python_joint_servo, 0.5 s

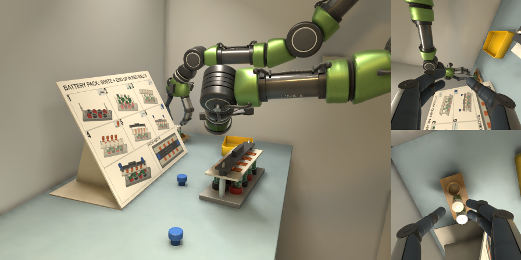R joints 21 31 54 -9 -46 -165, 672 -460 88, 0 0 -100, -85 52 0, 38, tips 0 -28 145, 12 27 146, -12 27 147. L joints -19 24 58 49 -75 -81, 564 -173 190, -3 -100 -3, -8 4 -100, 38, tips 0 28 145, 12 -27 147, -12 -27 147. Torso joints 840. Base. Camera 642 675 348, -3 -97 -25, -100 2 4
right.servo_j([0.365, 0.546, 0.938, -0.164, -0.797, -2.881])
right.gripper.move(0.038)
right.move_thumb(0.000, -0.028, 0.145)
right.move_index(0.012, 0.027, 0.146)
right.move_middle(-0.012, 0.027, 0.147)
left.servo_j([-0.336, 0.425, 1.004, 0.853, -1.303, -1.411])
left.gripper.move(0.038)
left.move_thumb(0.000, 0.028, 0.145)
left.move_index(0.012, -0.027, 0.147)
left.move_middle(-0.012, -0.027, 0.147)
torso.move(0.840)
base.move(0.000, 0.000, 0.000)

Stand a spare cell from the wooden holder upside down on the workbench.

right.servo_j([0.359, 0.558, 0.853, -0.182, -0.726, -2.855])
right.gripper.move(0.020)
right.move_thumb(0.000, -0.018, 0.145)
right.move_index(0.012, 0.018, 0.146)
right.move_middle(-0.012, 0.016, 0.147)
